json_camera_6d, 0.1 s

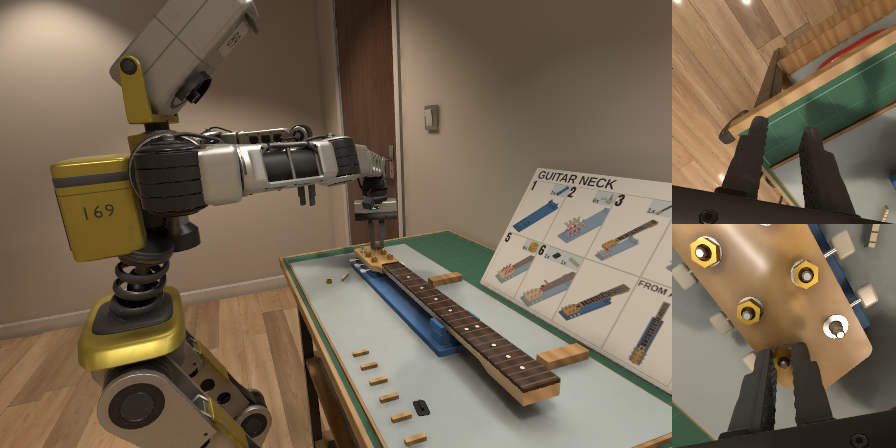R 113 55 1044, 7 96 25, -100 6 8, 13. L -91 -72 1228, 8 96 26, 87 6 -48, 25. Base. Camera 402, -8 -96 -26
{"right": {"position": [0.113, 0.055, 1.044], "rotation": [-0.065, 0.257, -0.964, -0.995, 0.056, 0.082], "gripper": 0.013}, "left": {"position": [-0.091, -0.072, 1.228], "rotation": [0.479, -0.266, 0.836, 0.874, 0.062, -0.481], "gripper": 0.025}, "base": [0.000, 0.000, 0.000]}

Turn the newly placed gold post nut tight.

{"right": {"position": [0.113, 0.055, 1.044], "rotation": [-0.066, 0.257, -0.964, -0.995, 0.056, 0.083], "gripper": 0.028}, "left": {"position": [-0.091, -0.072, 1.228], "rotation": [0.479, -0.266, 0.837, 0.874, 0.062, -0.481], "gripper": 0.025}, "base": [0.000, 0.000, 0.000]}
